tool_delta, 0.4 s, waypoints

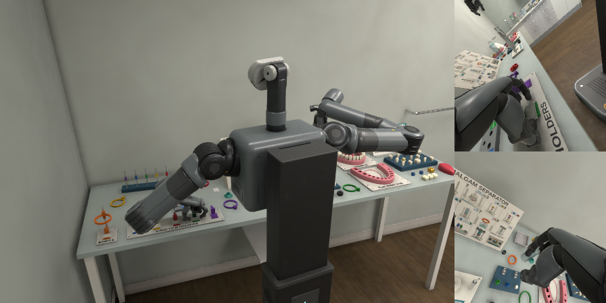R 420 572 1508, -1 100 0, -2 0 100, 17, tips 17 23 124, 26 69 125, 6 44 75, -13 40 67. L -188 888 1287, 4 100 4, -93 5 -37, 24, tips 17 -18 108, 26 -74 109, 6 -44 70, -13 -41 62. Base. Camera 1754, -2 40 92, 100 4 0

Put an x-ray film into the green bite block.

R500500500500500500501t500499500i500499500m500500500r500500500 L501499494500500500501t500499500i500499500m500500505r500501503 B500500500
